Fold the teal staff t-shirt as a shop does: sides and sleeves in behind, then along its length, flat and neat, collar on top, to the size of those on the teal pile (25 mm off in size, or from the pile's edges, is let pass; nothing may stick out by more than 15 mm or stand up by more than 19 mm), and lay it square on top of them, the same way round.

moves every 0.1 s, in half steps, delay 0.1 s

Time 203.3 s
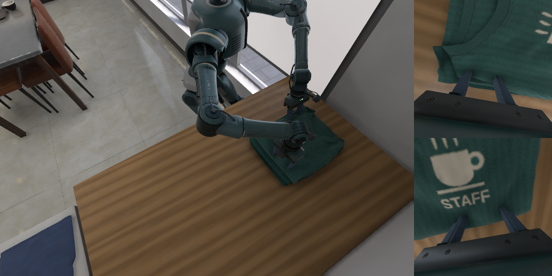C559 R569699342502600497553496415076e495627347 L597702402513597479414500449049e591620483

R500518500
R500512500
R500508500
hold
hold
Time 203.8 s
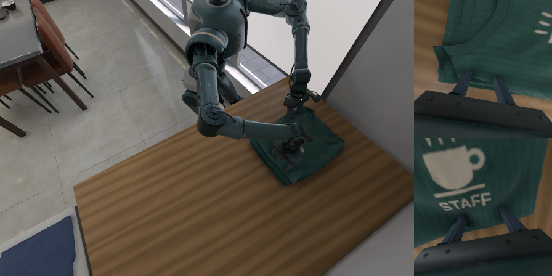C559 R569702342502600497553496415076e495628347 L597702402513597479414500449050e591620483

hold
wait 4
R499480498
R498458501501500502500
R495452508
R490456519502500499497
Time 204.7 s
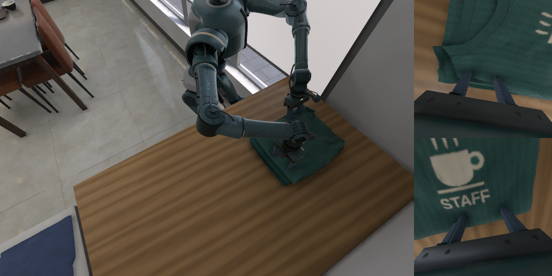C559 R569697342501600497553497415076e494627347 L597702402513597479414500449049e591620483

R484466527502500499497
R481478535500500500495
R477488541
R473496544501500502497
R474500546
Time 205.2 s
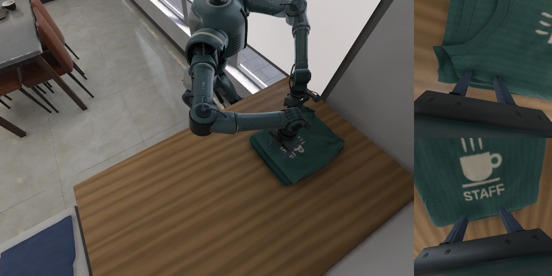C559 R563690351502600497553497415067e489626347 L597702402513597479414500449049e591620483

R474500546500500500496
R473498544
R472500544500500500497
R473508544
R477516541
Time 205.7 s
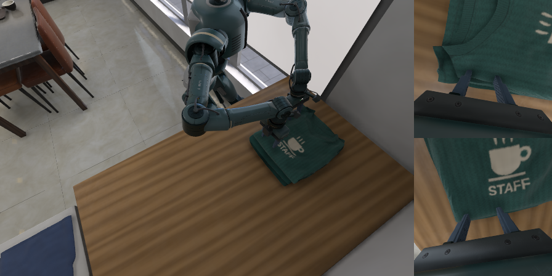C559 R556690363502600497553496415060e483626347 L597702402513597479414500449049e591620483

R486524524503500501500
R496532508
R500536500
R500534500
R500528500
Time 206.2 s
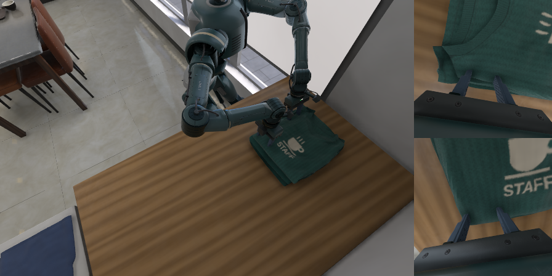C559 R554698367501600498553498415060e482628347 L597702402513597479414500449049e591620483

R502522499
R500518500
R500514500
hold
hold
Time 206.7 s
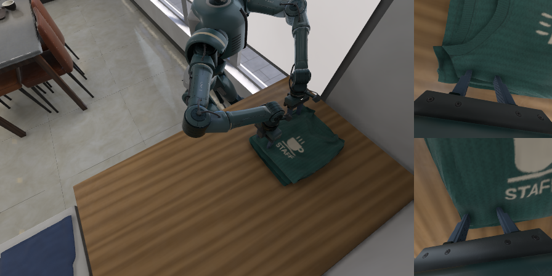C559 R554702367501600498553498415060e483629347 L597702402513597479414500449050e591620483

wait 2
R497504499 L499502498
R495504498499498498500
R492502496 L497502497
R492502496 L495502498500498500500
R494502496 L494502496
R494504496 L496502495
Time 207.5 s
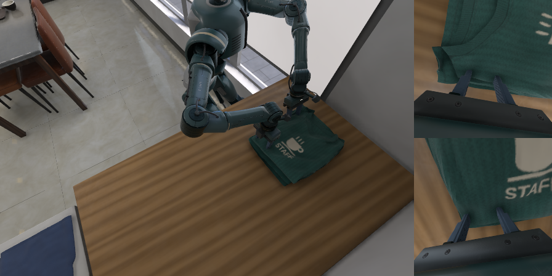C559 R553702367502600498553497416060e482629347 L596702402513597479414500448050e590620482

R492502496 L497502497e503514503
L495502498e505514507
R497502497e502494499
hold
hold
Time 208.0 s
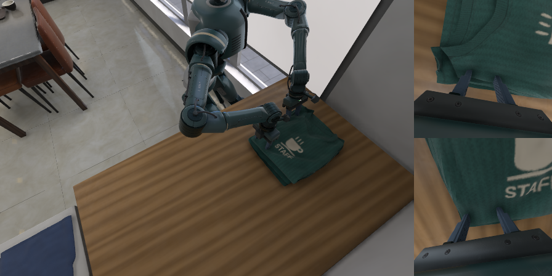C559 R552702366502600498553497416060e480628347 L596703401513597479414500448049e590622482

hold
hold
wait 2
R498476501499502503500
R499452498
R507446485 L500500500
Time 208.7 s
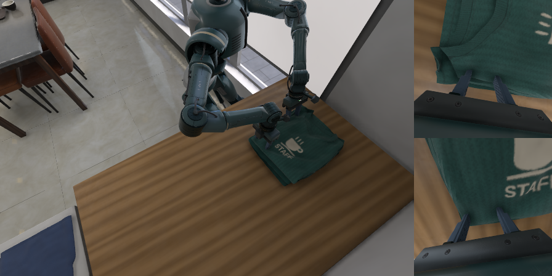C559 R552700366502600497553497415060e480628347 L595703401513597479414500448049e590622482

R518452472500500500497
R526468461
R530482455
R533492452
R535498451
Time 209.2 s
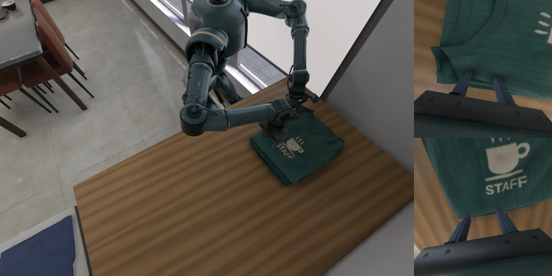C559 R557690358501600497553497415057e482626347 L595703401513597479414500448049e590622482

R535500451
R534500447500500500497
R535498449e534490500 Le500504500
R535498449
R535496449
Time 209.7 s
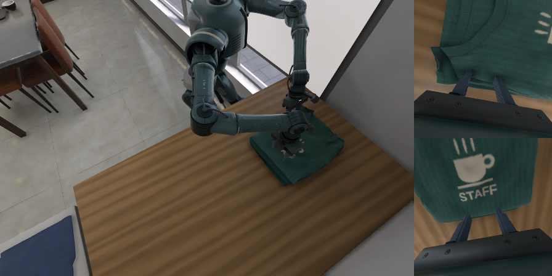C559 R566689345501600498553498415054e491625347 L595703401513597479414501448049e590622482

R533500450498500501496
R533510450
R530520455
R518530474
R505536492
